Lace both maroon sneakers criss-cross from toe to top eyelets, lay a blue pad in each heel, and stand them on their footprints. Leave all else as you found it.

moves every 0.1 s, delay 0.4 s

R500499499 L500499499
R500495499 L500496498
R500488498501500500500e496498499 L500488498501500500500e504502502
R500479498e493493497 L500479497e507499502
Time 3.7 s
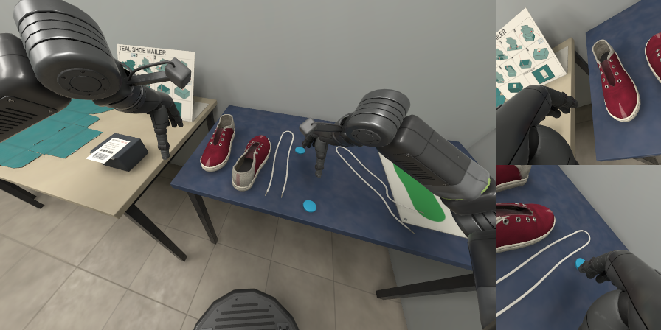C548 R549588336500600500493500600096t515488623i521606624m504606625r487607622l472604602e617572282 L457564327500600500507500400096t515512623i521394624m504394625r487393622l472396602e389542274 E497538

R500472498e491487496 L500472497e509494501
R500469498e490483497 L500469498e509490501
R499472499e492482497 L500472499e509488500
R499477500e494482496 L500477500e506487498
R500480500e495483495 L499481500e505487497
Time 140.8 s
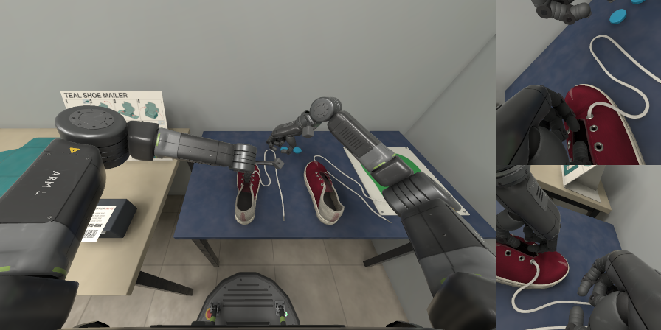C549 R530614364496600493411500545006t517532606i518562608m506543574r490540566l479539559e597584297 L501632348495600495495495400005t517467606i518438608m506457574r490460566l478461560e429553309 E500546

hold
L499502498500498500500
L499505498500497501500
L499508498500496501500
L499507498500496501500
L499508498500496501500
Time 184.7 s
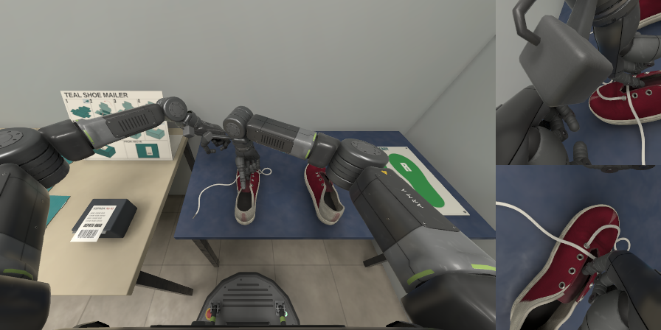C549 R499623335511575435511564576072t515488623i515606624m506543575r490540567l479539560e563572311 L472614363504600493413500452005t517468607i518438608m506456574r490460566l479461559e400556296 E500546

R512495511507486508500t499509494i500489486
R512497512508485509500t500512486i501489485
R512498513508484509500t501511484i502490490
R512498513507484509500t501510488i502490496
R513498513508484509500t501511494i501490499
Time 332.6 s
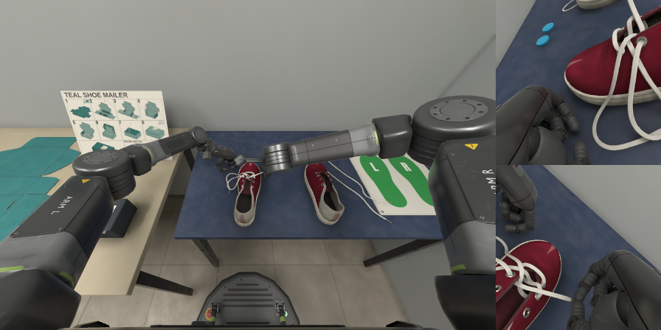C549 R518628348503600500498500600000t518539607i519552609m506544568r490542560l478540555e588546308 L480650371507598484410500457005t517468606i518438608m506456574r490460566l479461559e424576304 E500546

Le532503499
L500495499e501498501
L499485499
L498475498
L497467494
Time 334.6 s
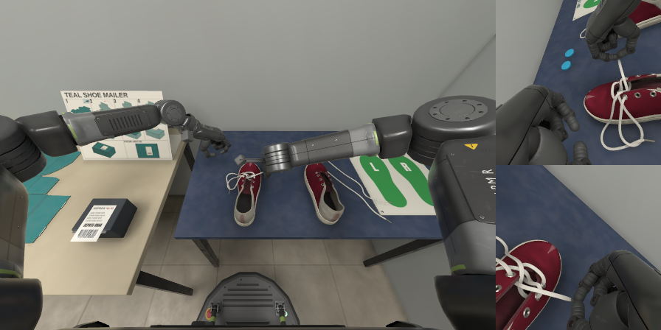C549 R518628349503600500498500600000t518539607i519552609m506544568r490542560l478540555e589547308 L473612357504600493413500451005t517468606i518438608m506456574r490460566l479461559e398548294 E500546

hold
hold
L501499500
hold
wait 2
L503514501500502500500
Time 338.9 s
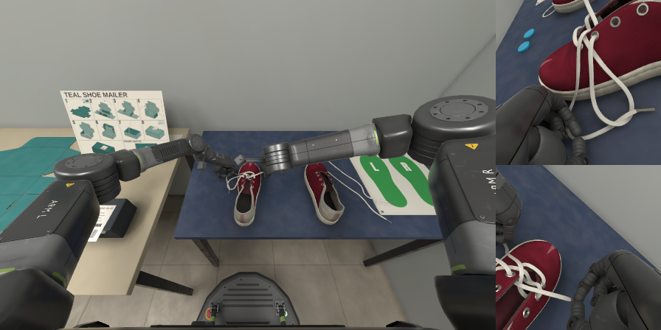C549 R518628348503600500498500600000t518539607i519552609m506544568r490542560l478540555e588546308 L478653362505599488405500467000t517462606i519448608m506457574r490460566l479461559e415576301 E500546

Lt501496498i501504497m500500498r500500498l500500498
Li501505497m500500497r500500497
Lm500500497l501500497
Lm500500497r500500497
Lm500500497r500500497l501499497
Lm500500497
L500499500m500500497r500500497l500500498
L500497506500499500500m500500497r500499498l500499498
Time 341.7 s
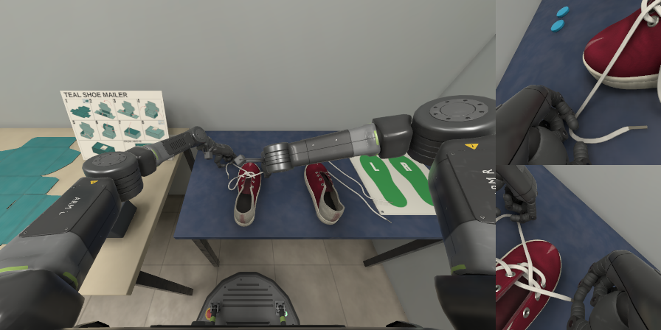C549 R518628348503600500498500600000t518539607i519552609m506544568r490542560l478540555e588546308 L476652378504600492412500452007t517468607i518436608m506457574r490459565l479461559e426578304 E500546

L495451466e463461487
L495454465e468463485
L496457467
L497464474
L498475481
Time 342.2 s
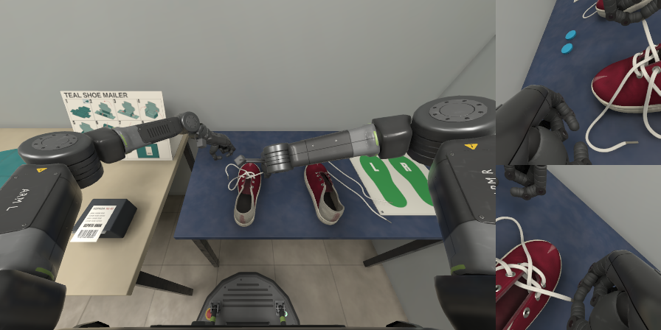C549 R518628348503600500498500600000t518539607i519552609m506544568r490542560l478540555e588546308 L475630370504600493412500452006t517468607i518438608m506457574r490460566l479461560e412563302 E500546

L499486490
L500494496
hold
hold
hold
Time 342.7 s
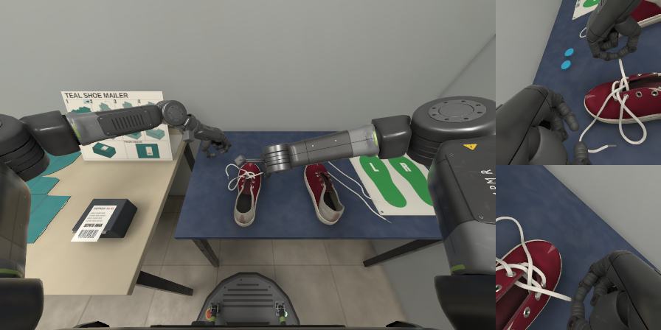C549 R518628349503600500498500600000t518539607i519552609m506544568r490542560l478540555e588547308 L473613357504600493412500452006t517468607i518438608m506457574r490460566l479461560e399549295 E500546

hold
L501499498
hold
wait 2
R509491495499503498500
R518483490499505495500
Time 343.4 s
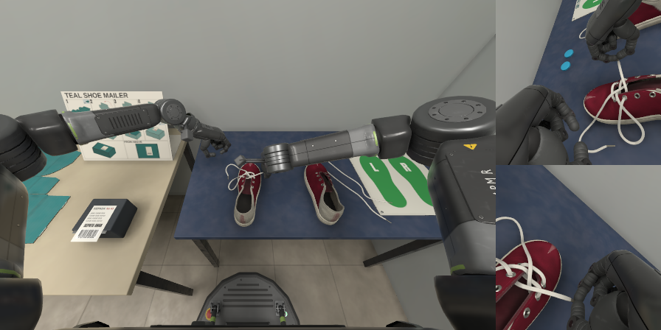C549 R518628349503600500498500600000t518539607i519552609m506544568r490542560l478540555e588547308 L473612357504600492412500452006t517468607i518438608m506457574r490460566l479461560e398548295 E500546

R524477487499507493500
R527476486499507493500
R528475486498508493500
R528476486498508492500e509479491 Le501501501
R527476486498508492500e507478491
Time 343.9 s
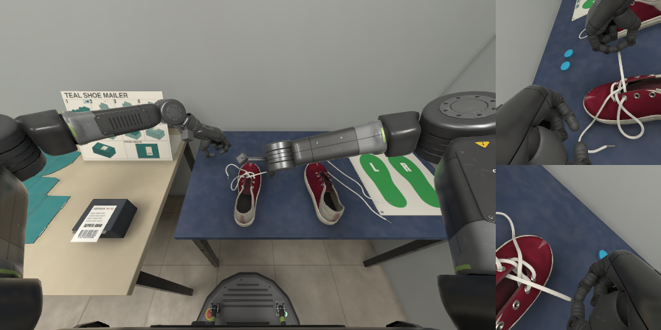C549 R523624346507600499503501600000t518539607i519552609m506544568r490542560l478540555e590544307 L473613357504600492412500452006t517468607i518438608m506457574r490460566l479461560e398548294 E500546

R527475486499508492500
R527475486499508492500t500504498
R527475486498508492500i500495497m500500499r500500499l501500499
R527475486498508492500
R526476486498507493500i501495497
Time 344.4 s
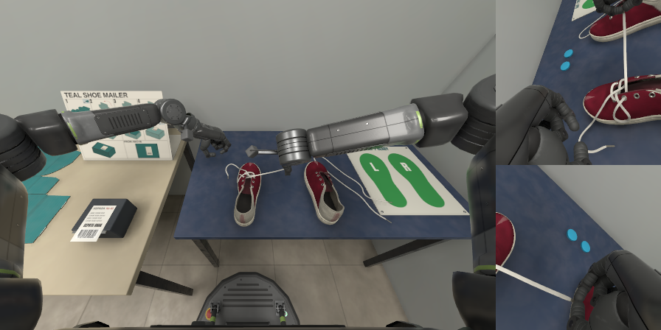C549 R537612340519598495517501599000t518539607i519552609m506544568r490542560l478540555e595534303 L473612357504600492412500452006t517468607i518438608m506457574r490460566l479461560e398548294 E500546

R525479487499506494500t501505498m500500499r499501499
R522482490499505495500l500500499
R516487493t501503499i501496498e507492491
R512490495m500500501l500500501e507493491
R510492496r500499501
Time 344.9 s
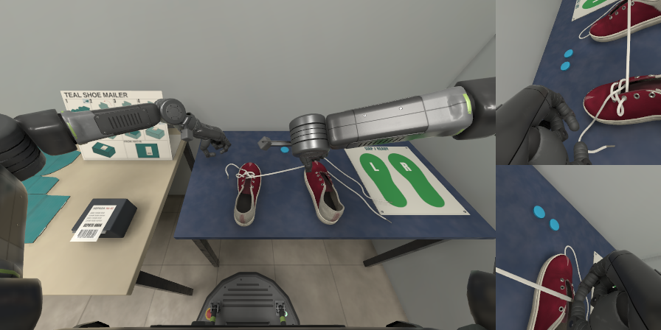C549 R551600333530595490529501596000t517539607i519552609m507544567r490541559l479540554e601527297 L473612357504600492412500452006t517468607i518438608m506457574r490460566l479461560e398548294 E500546

R509493496
R506495497m500500501
hold
hold
R500499500
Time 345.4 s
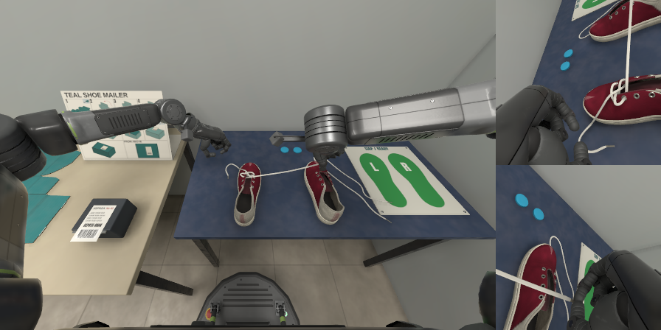C549 R558595331533594489533500595000t518539607i519552609m507544567r490542559l478540554e606523292 L473612357504600492412500452006t517468607i518438608m506457574r490460566l479461560e398548295 E500546

Rr500500501
hold
hold
hold
R502497497500501500500
R504495495
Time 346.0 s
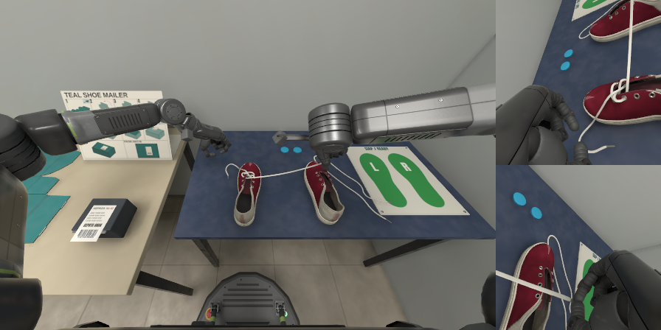C549 R559594331533594489532500595000t518539607i519552609m507544568r490541560l478540555e608523290 L473612357504600492412500452006t517468607i518438608m506457574r490460566l479461560e398548295 E500546

R506494494500501499500
R506494495500501499500
R506494495
R506494495500501500500
R506494494500502500500
R505495495
R503496496
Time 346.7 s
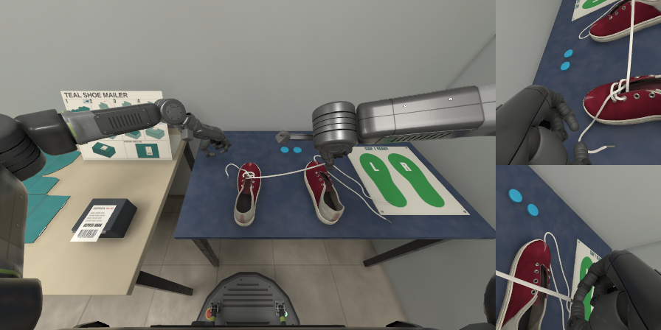C549 R561593329534593488534500594000t518539607i519552609m507544568r490541561l478540555e609523289 L473612357504600492412500452006t517468607i518438608m506457574r490460566l479461560e398548295 E500546

hold
hold
hold
hold
hold
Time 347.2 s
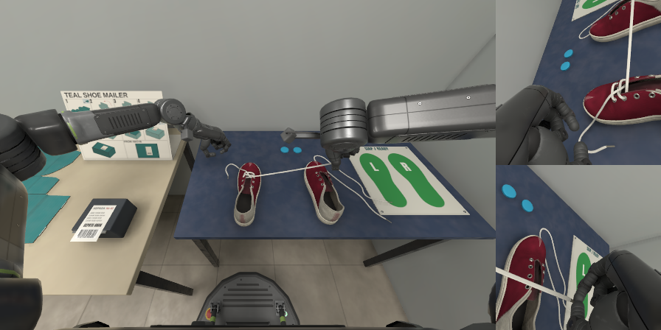C549 R564590327533593487536500593000t518539607i519552609m507544568r490541561l478540555e611522286 L473612357504600492412500452006t517468607i518438608m506457574r490460566l479461560e398548295 E500546

R493511501501500502500 L500499499
R485525504502500504500
R477538507502500505500e484515523
R474544508503500506500e478520526
R472548507503500506500e477525527
R476550505503500507500e481530523
R493548498502503505500t500504498e493530513 Le500500500
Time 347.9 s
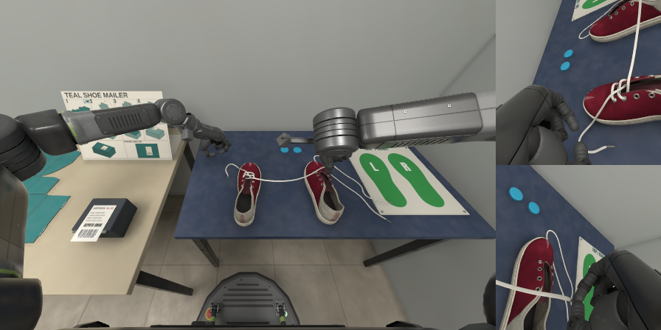C549 R560597328530595488536500593000t518539607i519552609m507544568r490541561l478540555e610525289 L473612357504600492412500452006t517468607i518438608m506457574r490460566l479461560e398548295 E500546

R511548489502506503500r500500499e504531505
R520544483502510502500i500495497m500500499e507529501
R519538482502513502500i500496497e504525501
R511527484502516502500e499522503
R503517486502518502500m500500501
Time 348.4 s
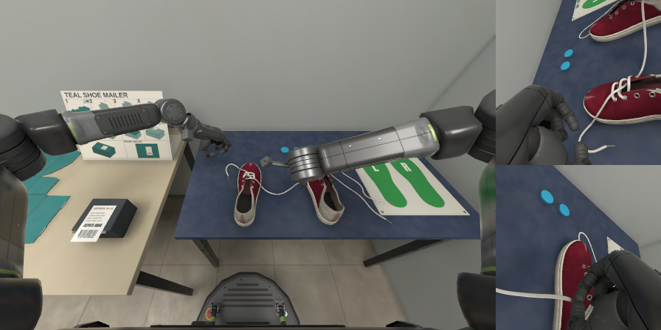C549 R551621330521597491538500592000t518539607i519552609m507544568r490541561l478540555e601537300 L473612357504600492412500452006t517468607i518438608m506457574r490460566l479461560e399548294 E500546

R497509487503519503500
R496507487503520503500
R496507487503520503500
R495508486503520503500
R493510485505519504500e490514505
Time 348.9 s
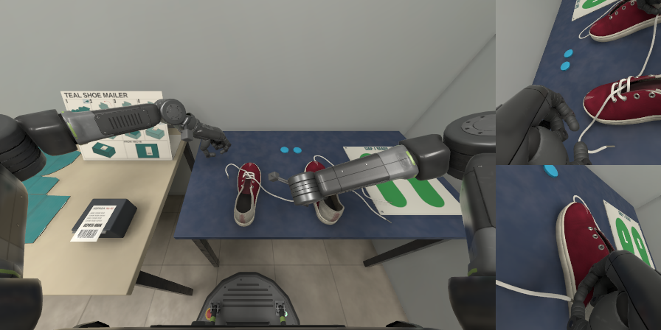C549 R556637323515598490560499580000t517540607i519552609m507544567r490541560l478540555e602549301 L473612357504600492412500452006t517468607i518438608m506457574r490460566l479461560e398548295 E500546

R490514483507517505500r500500501e491518504
R485518482511511507500e491523503
R482521482515505509500
R487519486516501509500e499529496
R494515490515500508500e508532489
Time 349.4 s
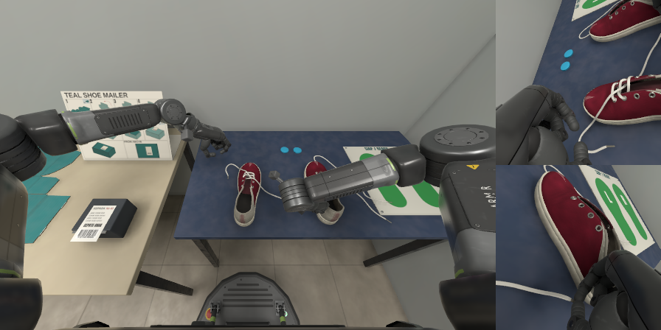C549 R553642316506600493584499555000t517540607i519552609m507544568r490541560l478540555e599557303 L473612357504600492412500452006t517468607i518438608m506457574r490460566l479461560e398548295 E500546

R499510489510500506500e512531485
R499506486505500503500e509527487
R499503490502500501500t500501499i500500498m500500502r500500501l501500501e504517492
Rt500496499i499505499m500499503r500500502l500500502
R500499499t500493500i499509499m500500505
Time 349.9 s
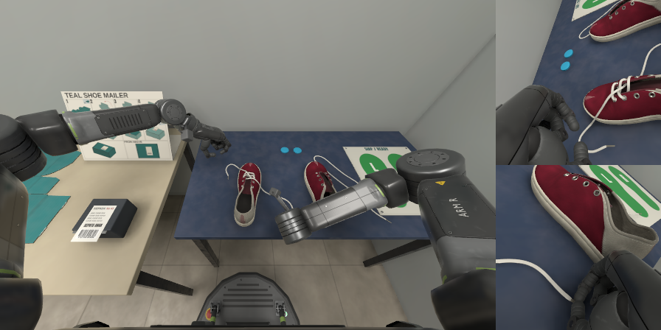C549 R547651310492598516588499548000t517540607i519552609m507544568r490541561l478540555e597571303 L473613357504600492412500452006t517468607i518438608m506457574r490460566l479461560e398548295 E500546

Rm499500505r500500502l500500502
Rm500500502r500500502
Rt500498500m500500501r500500502l500500502
Rr500500502
hold
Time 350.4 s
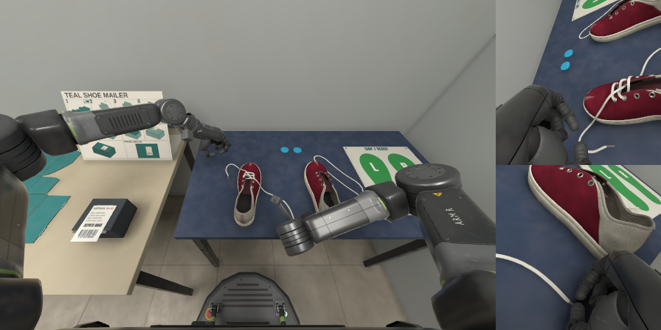C549 R547652307490598518588500548001t517535606i518558608m507543572r490541563l478540556e600578299 L473612357504600492412500452006t517468607i518438608m506457574r490460566l479461560e398548295 E500546

Rr500499501l501499501
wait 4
R499500499
hold
hold
hold
R501487499500497500500
R501475499500494500500
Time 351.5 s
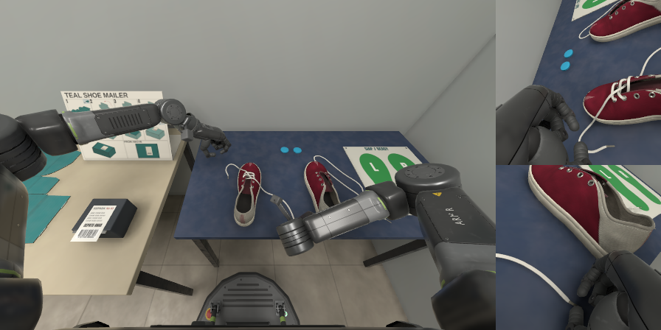C549 R547652307490598518588500548005t517532606i518561608m507543574r490540566l479539559e599578299 L473612357504600492412500452006t517468607i518438608m506457574r490460566l479461560e398548295 E500546

R501471500501488500500
R501476500501484500500
R501480501500481500500
R500482502500480500500e521484488
R499484506500480500500
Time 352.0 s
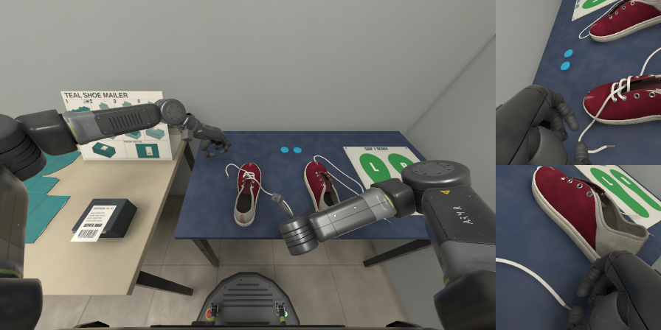C549 R547646307489598518585500553005t517532606i518561608m507543574r490540566l479539559e601575299 L473612357504600492412500452006t517468607i518438608m506457574r490460566l479461560e398548295 E500546

R498487509500480499500
R498489514501480499500
R497491516500480499500
R497491517500481499500
R497492517500480498500e511481490
